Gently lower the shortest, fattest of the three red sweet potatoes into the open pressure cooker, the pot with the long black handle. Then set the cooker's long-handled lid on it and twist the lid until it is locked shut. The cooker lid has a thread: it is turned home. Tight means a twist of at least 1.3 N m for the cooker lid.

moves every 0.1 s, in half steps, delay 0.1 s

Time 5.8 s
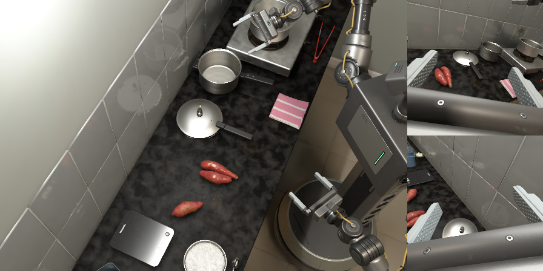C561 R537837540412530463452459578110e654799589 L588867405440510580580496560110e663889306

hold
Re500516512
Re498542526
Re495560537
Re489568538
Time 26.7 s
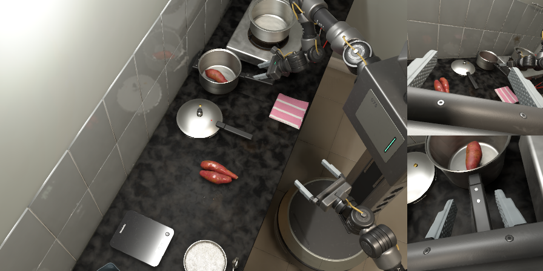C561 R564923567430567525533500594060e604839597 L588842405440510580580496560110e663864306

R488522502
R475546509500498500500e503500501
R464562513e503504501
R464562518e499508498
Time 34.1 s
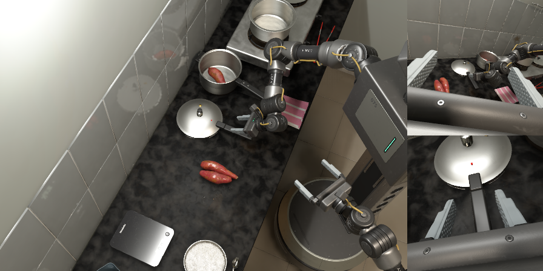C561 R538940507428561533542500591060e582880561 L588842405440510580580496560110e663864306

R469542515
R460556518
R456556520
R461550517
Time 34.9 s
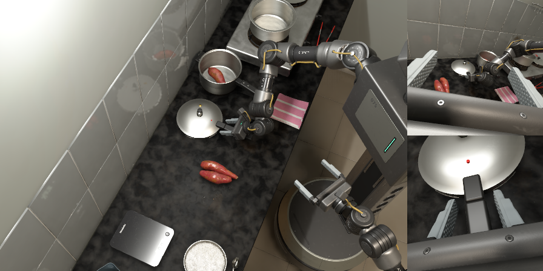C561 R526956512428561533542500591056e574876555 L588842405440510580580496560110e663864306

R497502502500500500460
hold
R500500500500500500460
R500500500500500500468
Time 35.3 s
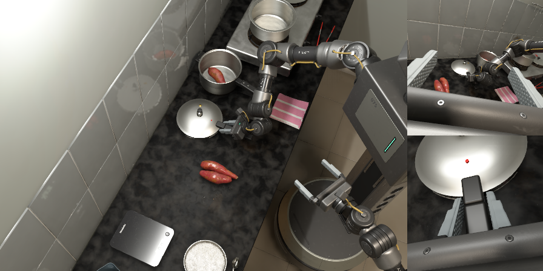C561 R525957513428561533542500591032e574876555 L588842405440510580580496560110e663864306

hold
hold
hold
R498478505500498500500
R496454509500496500500
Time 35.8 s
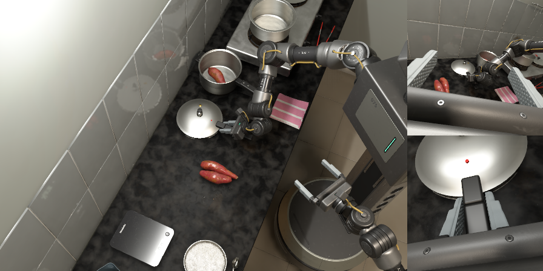C561 R525957513428561533542500591032e574876555 L588842405440510580580496560110e663864306

R491420517501494502500
R495400519502494503500
R493386520502492503500
R491384521500492504500e558500566
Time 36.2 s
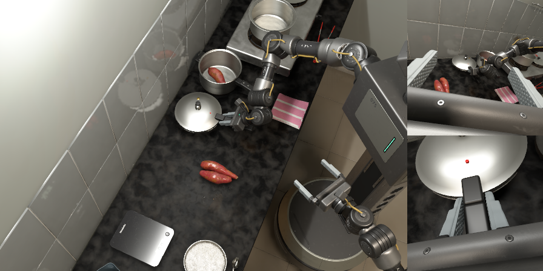C561 R524942516428563529537500593032e579873565 L588842405440510580580496560110e663864306

R489386522501492506500e563504556
R493390529501492506500e571512550
R515414551502492503500e573494558
R530436570501492506500e567460570
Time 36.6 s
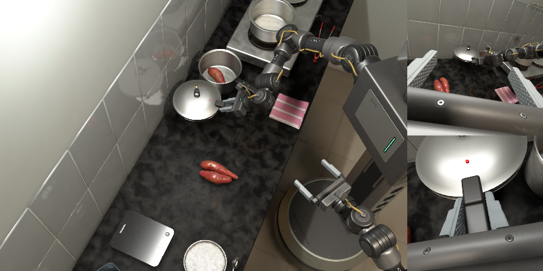C561 R523922522426563524531500595032e596877577 L588842405440510580580496560110e663864306

R530462561501494506500e540440563
R515476540502496503500e508442539
R507488521e490450524
R505490518e479442523
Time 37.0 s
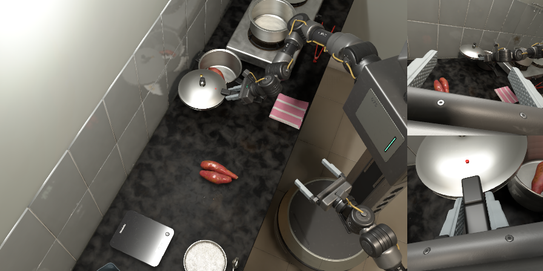C561 R530917532425562521527500596032e607872587 L588842405440510580580496560110e663864306

R503490517500498504500e473430522
R502490512500496504500e461420517
R505490520e457412510
R506488527e466428505
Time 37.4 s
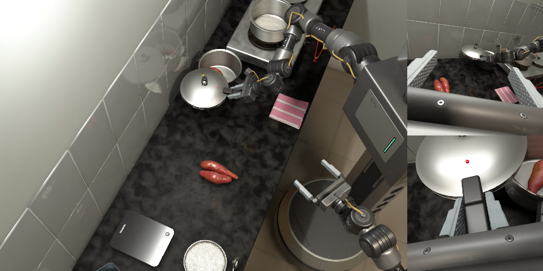C561 R532918534424562520526500597032e603861591 L588842405440510580580496560110e663864306

R506490527e483454503
R509492529502498503500e497476502
R518492545503496505500e512474509
R523494554e520468516
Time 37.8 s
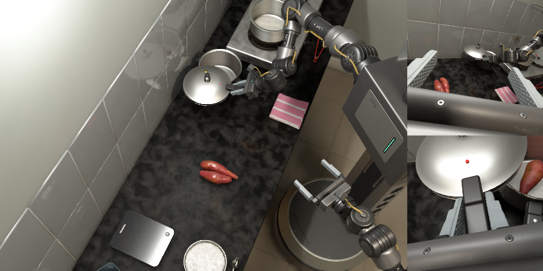C561 R536918539424562519524500597032e599851592 L588842405440510580580496560110e663864306

R519496547503498505500e520472516
R509498529e515482510
Re509494504
hold
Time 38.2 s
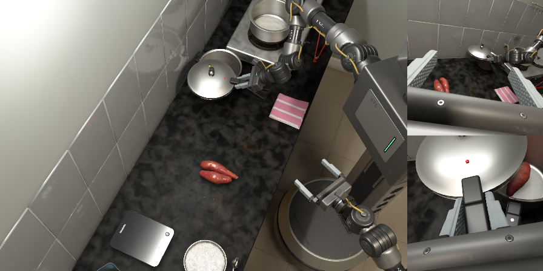C561 R540918547423561518523500597032e602845595 L588842405440511580580496560110e663864306

R496494500
hold
R496496505500500504500
R495496503
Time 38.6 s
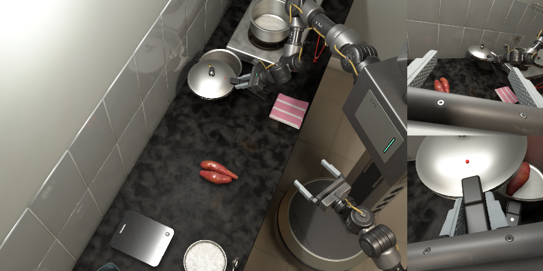C561 R540918547423561519523499597032e602847595 L588842405440511580580496560110e663864306

hold
hold
hold
hold
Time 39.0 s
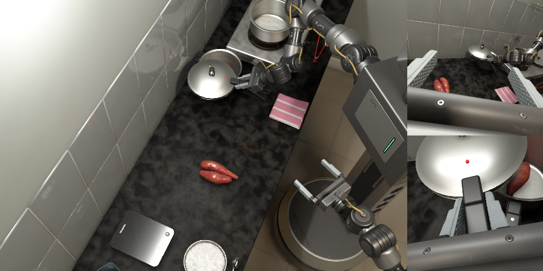C561 R540918547423561518523500597032e602847595 L588842405440511580580496560110e663864306

R499494523500496504500
R506494547501492502500
R514494579500488500500
R522494597500486500500
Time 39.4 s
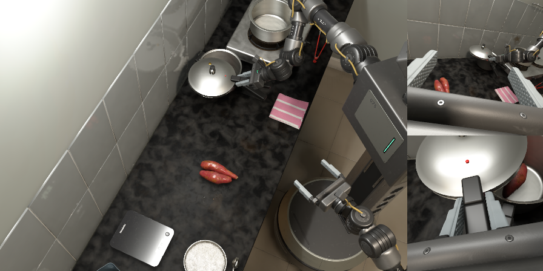C561 R541918552423562515519500598032e605841597 L588842405440510580580496560110e663864306

R526494609500484500500
R527494606502484499500
R525498594502486499500
R520506573502490499500
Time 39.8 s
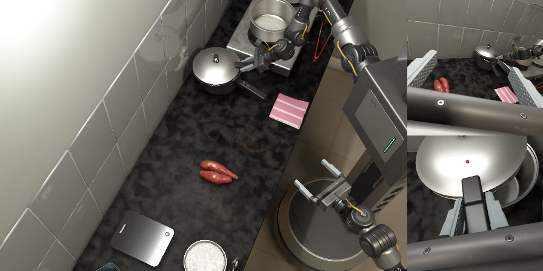C561 R547918573423564505507500600032e612820601 L588842405440510580580496560110e663865306

R511516544
R505522520500498500500
R499516503501500502500
R500504500
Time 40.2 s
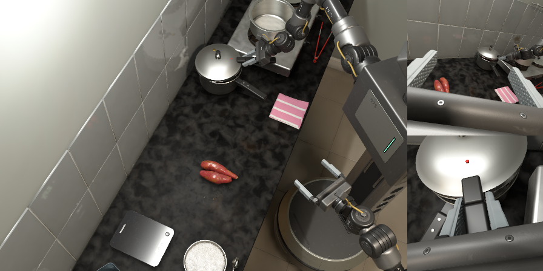C561 R549922581425566502503500600032e613817601 L588842405440511580580496560110e663865306

hold
hold
hold
hold
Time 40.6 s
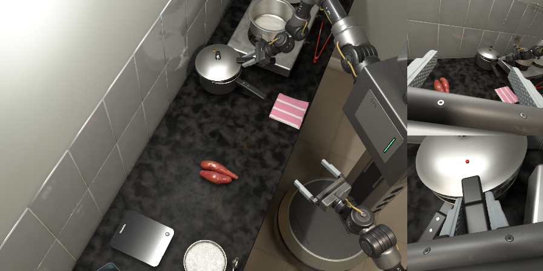C561 R549922581425566503503499600032e613818601 L588842405440510580580496560110e663864306

hold
R497494499499498503500
hold
R499492498498500505500
hold
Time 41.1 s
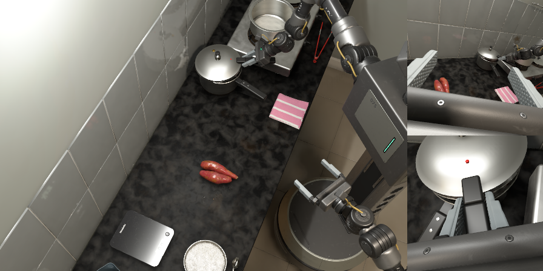C561 R549922581425567502503500600032e613817601 L588842405440511580580496560110e663864306

R502496499500500504500
R500496500
R499500498
R499506498
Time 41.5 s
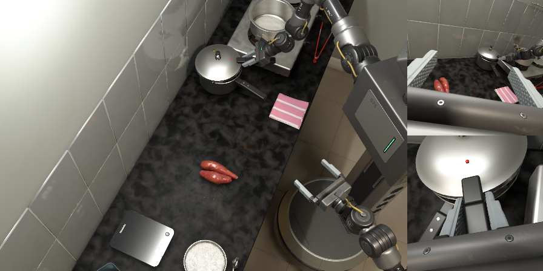C561 R549922581425566502503500600032e613817601 L588842405440511580580496560110e663864306

R502512499
R506510499
R511506499
R516500500
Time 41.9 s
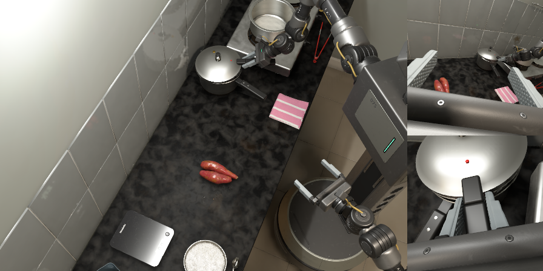C561 R549925581425566502503500600032e612820601 L588842405440511580580496560110e663864306

R518500499
R517500497500500504500
R511504499501500506500
R509510500499500507500
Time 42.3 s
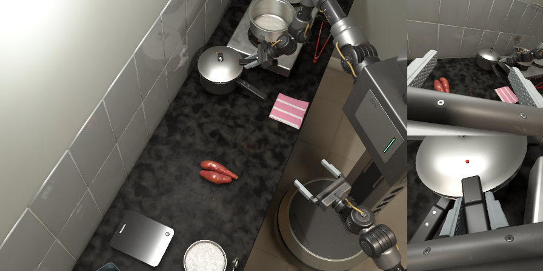C561 R552925581424565503503500600032e612821601 L588842405440511580580496560110e663864306

R504514500499500507500
R502516499
R499514498502500503500
R495510498
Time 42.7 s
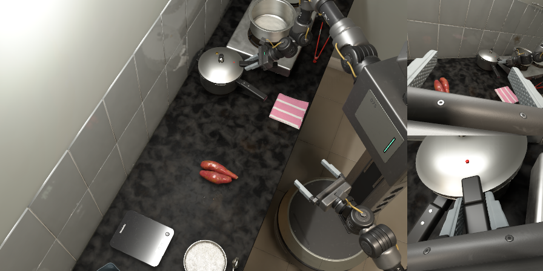C561 R552929581422563502503500600032e611826601 L588842405440511580580496560110e663864306

R495508498
R496506500
hold
hold
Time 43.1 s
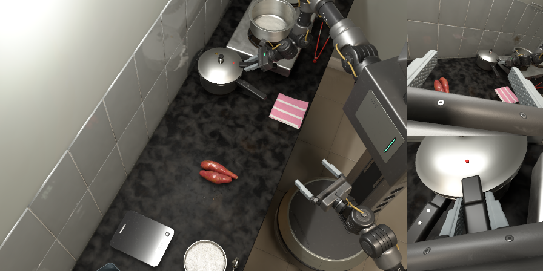C561 R552930581421561502503500600032e611829601 L588842405440510580580496560110e663864306

hold
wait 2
R499504494499506498500
R499506487499512498500
R497506479499520498500
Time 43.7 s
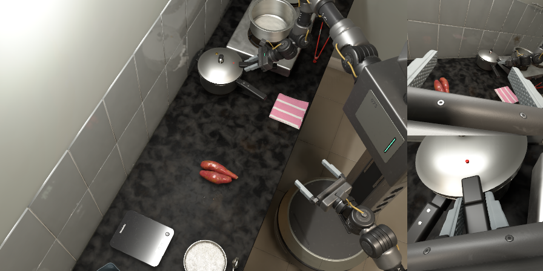C561 R552930580421561503504500600032e611829601 L588842405440510580580496560110e663865306

R496506472499526498500
R494506469499528498500
R492506470497528499500
R493506474497524499500
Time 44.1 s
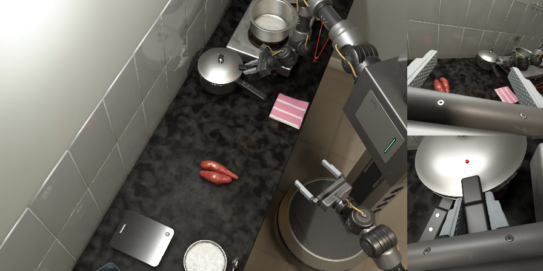C561 R551930576423561517521500598032e609834600 L588842405440510580580496560110e663865306

R493506479497520499500
R495506482500512500500
R495506487500508500500
R495506491
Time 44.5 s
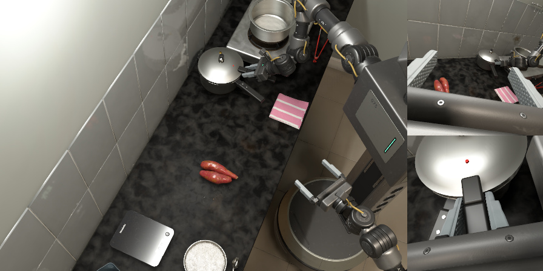C561 R551930572426561528535500593032e607841598 L588842405440510580580496560110e663865306

hold
hold
R496502497499500498540
R500496500500500500540
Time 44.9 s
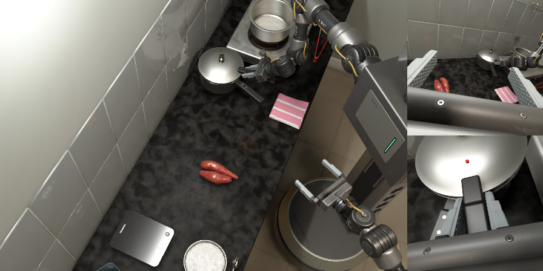C561 R551930572427561529537500593032e607842598 L589842405440510580580496560110e663865306

R500494500500500500540
R500494500500500500540
R502496492496504493540
R503496489493508488540
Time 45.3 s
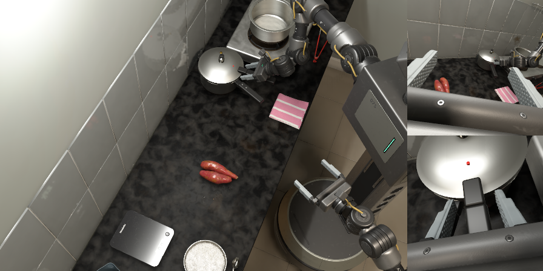C561 R550929571427562530538500593067e607841598 L588842405440510580580496560110e663864306

R500494488492510486536
R500496488493510488500
R500494488493510488500
R502496487492508486500
